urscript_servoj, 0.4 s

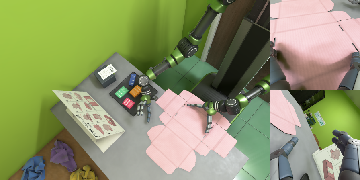R joints 16 22 56 58 -68 -62, 729 -201 85, 79 61 5, 20 -34 92, 94, tips 0 -56 146, 12 55 147, -12 55 147. L joints -15 -15 101 55 -53 44, 501 31 7, 77 -22 -60, -31 -95 -5, 126, tips 0 103 127, 12 -102 129, -12 -102 129. Torso joints 654. Base. Camera 953 141 1304, -23 -38 -90, -70 70 -12
servoj([0.2805, 0.3914, 0.9795, 1.0188, -1.1907, -1.0744]) # right
rq_move(64) # right
set_thumb([0.000, -0.056, 0.146]) # right
set_index([0.012, 0.055, 0.147]) # right
set_middle([-0.012, 0.055, 0.147]) # right
servoj([-0.2637, -0.2556, 1.7650, 0.9604, -0.9201, 0.7639]) # left
rq_move(0) # left
set_thumb([0.000, 0.103, 0.127]) # left
set_index([0.012, -0.102, 0.129]) # left
set_middle([-0.012, -0.102, 0.129]) # left
set_torso([0.654])
set_base([0.000, 0.000, 0.0000])

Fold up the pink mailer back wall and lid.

servoj([0.2580, 0.4388, 0.8908, 1.0340, -1.1676, -1.1105]) # right
servoj([-0.2994, -0.3131, 1.6908, 1.1864, -0.6992, 0.3534]) # left
set_index([0.012, -0.103, 0.128]) # left
set_middle([-0.012, -0.102, 0.128]) # left
set_base([0.000, 0.000, -0.0002])
